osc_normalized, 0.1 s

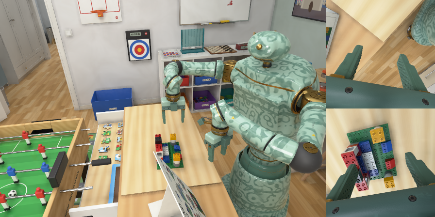R 529 -164 181, 1 1 -100, -92 39 -1, 80. L 482 121 151, 0 0 -100, -99 -12 0, 60. Base. Camera 974 660 780, -37 -79 -49, -89 45 -4

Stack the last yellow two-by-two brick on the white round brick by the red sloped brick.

[-0.002, -0.006, 0.000, 0.000, 0.000, 0.000, -0.46, 0.000, 0.000, 0.000, 0.000, 0.000, 0.000, -0.08, 0.000, 0.000, 0.000]
